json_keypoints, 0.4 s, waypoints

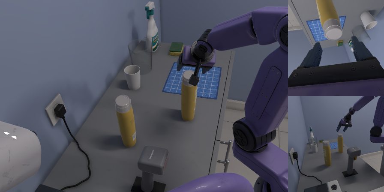R 455 -6 257, 58 -17 -80, 48 86 16, 76. Camera -153 422 780, 70 -28 -66, -43 -90 -8
{"arm": {"points": [386.2, 14.9, 352.8, 432.1, -47.4, 249.3, 478.4, 35.3, 264.6]}}

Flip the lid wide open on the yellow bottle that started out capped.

{"arm": {"points": [400.4, 9.6, 332.1, 446.6, -51.3, 229.3, 491.5, 25.5, 243.3]}}
